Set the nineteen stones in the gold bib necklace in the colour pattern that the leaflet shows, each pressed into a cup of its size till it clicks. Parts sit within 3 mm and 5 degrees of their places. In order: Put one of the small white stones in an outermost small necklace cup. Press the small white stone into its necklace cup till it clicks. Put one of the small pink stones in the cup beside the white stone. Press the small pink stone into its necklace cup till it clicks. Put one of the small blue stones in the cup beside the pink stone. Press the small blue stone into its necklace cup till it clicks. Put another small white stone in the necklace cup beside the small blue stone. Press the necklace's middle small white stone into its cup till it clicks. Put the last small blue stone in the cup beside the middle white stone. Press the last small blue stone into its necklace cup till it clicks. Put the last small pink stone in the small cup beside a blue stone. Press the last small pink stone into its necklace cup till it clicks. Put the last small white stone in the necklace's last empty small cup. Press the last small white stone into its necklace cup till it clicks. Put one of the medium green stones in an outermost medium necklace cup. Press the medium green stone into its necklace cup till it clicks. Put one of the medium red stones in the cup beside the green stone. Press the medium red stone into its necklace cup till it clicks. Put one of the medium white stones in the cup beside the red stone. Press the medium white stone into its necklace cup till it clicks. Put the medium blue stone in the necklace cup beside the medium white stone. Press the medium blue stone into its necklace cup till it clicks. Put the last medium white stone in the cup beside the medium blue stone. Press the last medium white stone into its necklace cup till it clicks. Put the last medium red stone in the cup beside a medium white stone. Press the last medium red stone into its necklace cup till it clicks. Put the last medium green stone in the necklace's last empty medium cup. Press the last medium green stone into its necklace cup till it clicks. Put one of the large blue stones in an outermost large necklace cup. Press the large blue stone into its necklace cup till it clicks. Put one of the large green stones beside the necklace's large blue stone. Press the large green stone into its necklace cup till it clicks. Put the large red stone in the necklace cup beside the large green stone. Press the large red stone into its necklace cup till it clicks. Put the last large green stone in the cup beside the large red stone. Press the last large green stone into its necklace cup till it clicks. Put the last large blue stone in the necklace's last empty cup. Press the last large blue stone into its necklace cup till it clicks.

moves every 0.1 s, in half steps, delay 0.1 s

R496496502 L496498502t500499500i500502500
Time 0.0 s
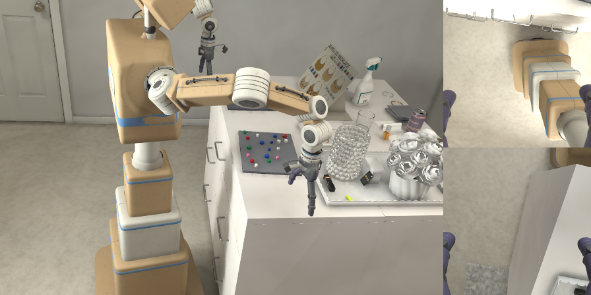C534 R586713506500600500471500596126t500426646i500574647e533621501 L504695671500600500529500404126t500574646i500426647e476608715

Lt500500499i500512501
Lt500486504i500526504
Lt500471507i500544504
Lt500471507i500542500
Lt500474503i500533496
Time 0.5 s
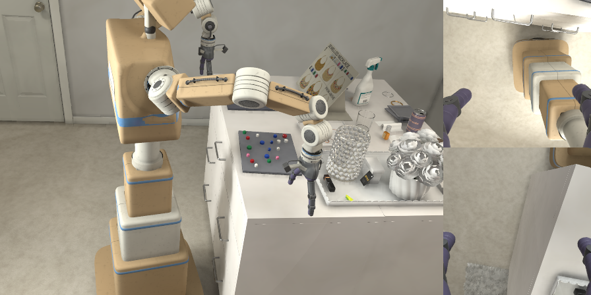C534 R586713506500600500471500596126t500426646i500574647e533621501 L504695671500600500529500404082t500556651i500457651e476608715

Lt500483500
Lt500488499
Lt500489498
L497498501t500488496i500501500
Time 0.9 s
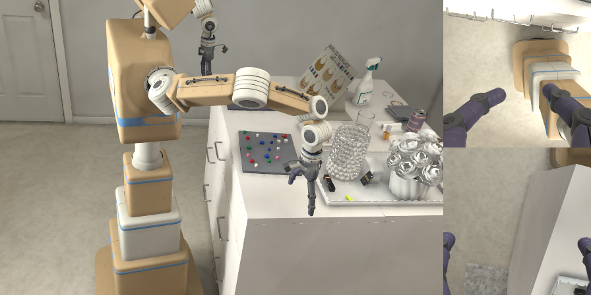C534 R586712506500600500471500596126t500426646i500574647e533621501 L504695671500600500529500404034t500532652i500481646e476608715

Lt500489495
Lt500491495
Lt500495497
hold
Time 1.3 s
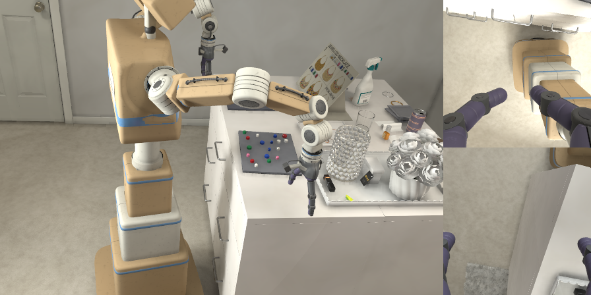C534 R586712506500600500471500596126t500426646i500574647e533621501 L504695671500600500529500404021t500519646i500482647e476608715

hold
hold
L493496503
hold
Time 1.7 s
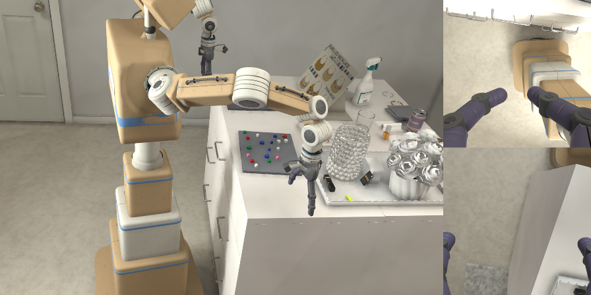C534 R586712506500600500471500596126t500426646i500574647e533621501 L504695671500600500529500404021t500519646i500482647e476608715

hold
hold
hold
B499501495
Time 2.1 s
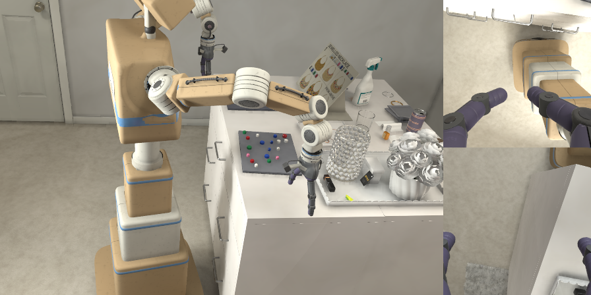C534 R586712506500600500471500596126t500426646i500574647e533621501 L504695671500600500529500404020t500519646i500482647e476608715

B497502486
B494504476
B492505466
B490507457
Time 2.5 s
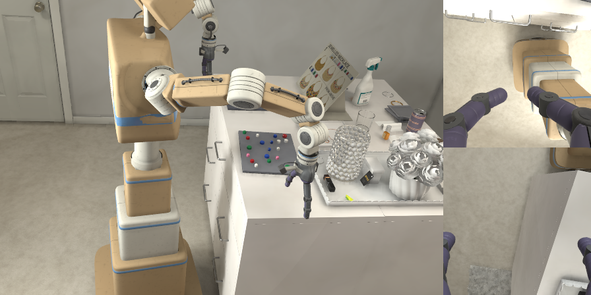C534 R577712498500600500477500597126t500426646i500574647e524620497 L506695668500600500523500403020t500519646i500482647e481608714

B489508449
B487509440
B485511434
B484512427
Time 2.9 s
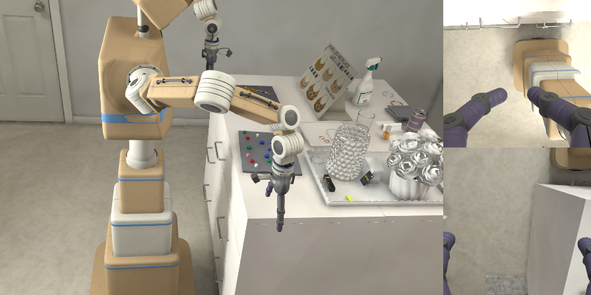C534 R551713480500600500494500600126t500426646i500574647e498621488 L510695660500600500506500400020t500519646i500482647e493608710

B484512424
B483513422
B482514419
B482514418
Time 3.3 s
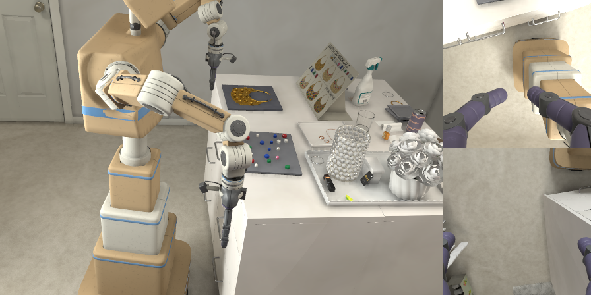C534 R511713464500600500518500598126t500426646i500574647e462621484 L513695648500600500483500402020t500519646i500482647e509608700

B482513419
B482513420
B483513423
B484512429
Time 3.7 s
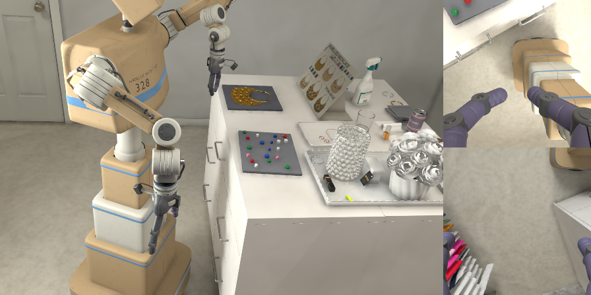C534 R474713457500600500537500593126t500426646i500574647e426621488 L513695637500600500463500407020t500519646i500482647e521608688

B485511433
B487509441
B489508450
B490507458
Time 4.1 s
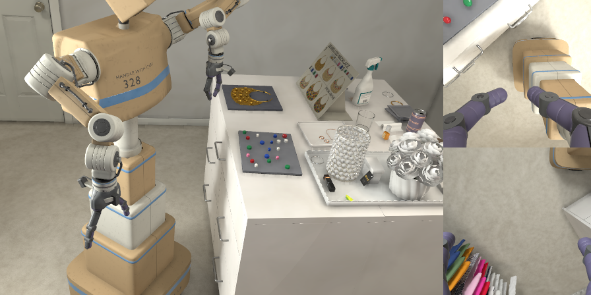C534 R440712458500600500554500584126t500426646i500574647e400621497 L512695628500600500446500416020t500519646i500482647e529608676

B492505466
B495504476
B497502486
hold
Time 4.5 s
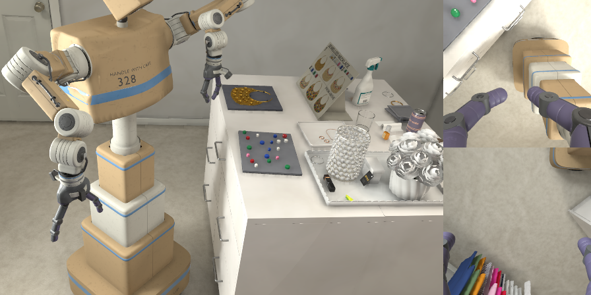C534 R423712461500600500562500579126t500426646i500574647e389621502 L511695623500600500438500421020t500519646i500482647e532608671

hold
hold
hold
hold
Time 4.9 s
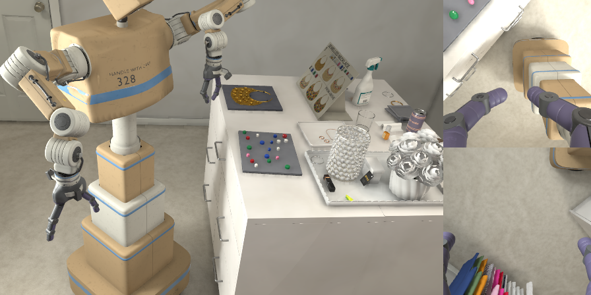C534 R423713461500600500562500579126t500426646i500574647e389621502 L511695623500600500438500421020t500519646i500482647e531608671

R499506504e511506502 L498508503e516534491
R499522504e514516505 L498522503e529576486
R499534504e513528506 L501536503e530596484
R499534504e511532505 L502538504e519580486
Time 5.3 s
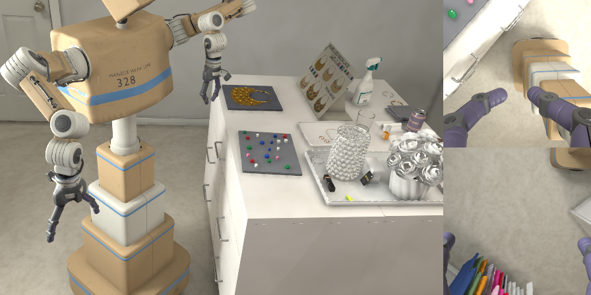C534 R423716461500600500562500579126t500426646i500574647e390624503 L511698623500600500438500421020t500519646i500482647e536621669

R498524503e509524504 L499528504e506546492
R498510503e511510502
hold
hold
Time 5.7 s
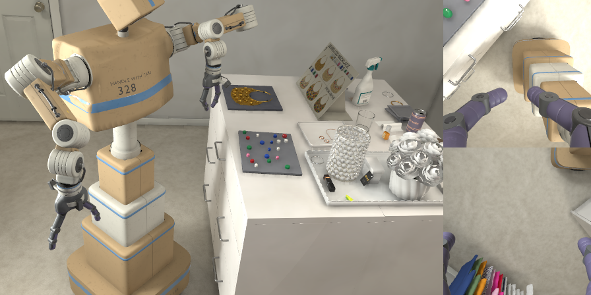C534 R423721461500600500562500579126t500426646i500574647e391626503 L511703623500600500438500421020t500519646i500482647e537627669

hold
L501500503
hold
L504504493494500501500
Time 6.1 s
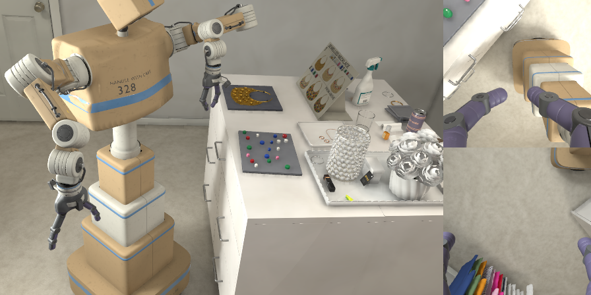C534 R423721461500600500562500579126t500426646i500574647e391626503 L511703623500600500438500421020t500519646i500482647e537627669

L522514471485500504500
L555528448472496505500e520542531
L598544433460490499500e525558548
L648558441453482488500e526572566
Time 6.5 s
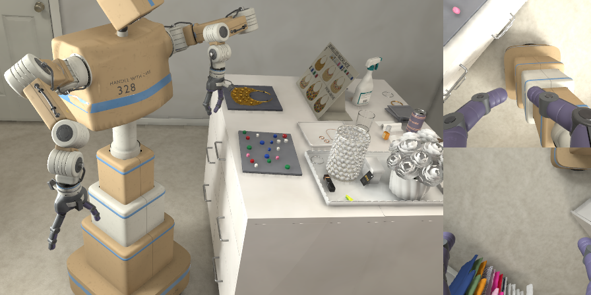C534 R423721461500600500562500579126t500426646i500574647e391626503 L522709612498598482441485421020t500519646i500482647e541635674

L699574477459474472500e521578577
L733590534474464456500
L733592594491460448500
L702582636506464448500
